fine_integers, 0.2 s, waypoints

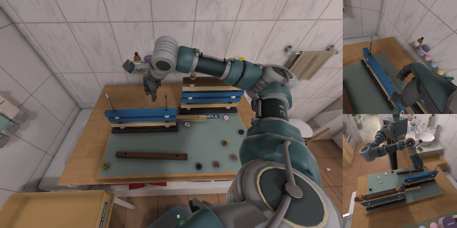R 519 -194 1147, -9 12 -99, 99 -9 -10, 40, tips 15 20 124, 23 74 125, 7 74 125, -10 40 66, -22 39 59. Base. Head -32 50. Camera 120 -46 1518, 55 -34 -76, -53 -85 0
51920,-19356,114657,-22204,-20068,-142,3959,1532,1952,12369,2333,7387,12518,663,7434,12468,-959,4036,6563,-2165,3874,5946,0,0,0,-5587,8655

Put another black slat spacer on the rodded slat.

48299,-21353,115660,-20242,-21596,-367,3988,1540,1940,12370,2329,7386,12520,657,7391,12466,-963,4038,6556,-2149,3874,5949,3,4,0,-5584,8655
